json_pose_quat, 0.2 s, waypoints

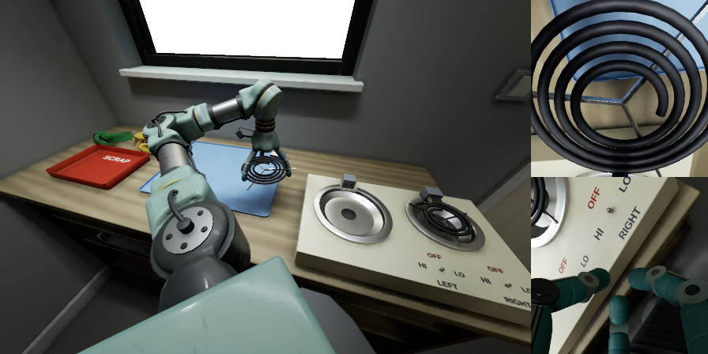R 539 -76 1156, 36 39 -85, -56 -63 -53, 20, tips 0 -18 147, 16 9 147, -15 9 147. L 279 526 1150, 0 0 -100, 30 95 0, 142, tips 0 88 143, 76 -43 143, -74 -42 144. Base. Head 64 40. Camera 62 79 1528, 33 69 -65, 90 -44 0
{"right": {"position": [0.539, -0.076, 1.156], "rotation": [0.257, -0.898, 0.341, -0.101], "gripper": 0.020, "thumb": [0.000, -0.018, 0.147], "index": [0.016, 0.009, 0.147], "middle": [-0.015, 0.009, 0.147]}, "left": {"position": [0.279, 0.526, 1.150], "rotation": [0.000, 0.151, 0.988, 0.000], "gripper": 0.142, "thumb": [0.000, 0.088, 0.143], "index": [0.076, -0.043, 0.143], "middle": [-0.074, -0.042, 0.144]}, "base": [0.000, 0.000, 0.000], "head": [1.116, 0.698]}

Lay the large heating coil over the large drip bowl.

{"right": {"thumb": [0.000, -0.018, 0.146]}, "left": {"position": [0.306, 0.487, 1.156], "rotation": [0.000, 0.129, 0.992, -0.001], "thumb": [0.000, 0.072, 0.148], "index": [0.053, -0.029, 0.151], "middle": [-0.052, -0.030, 0.151]}}
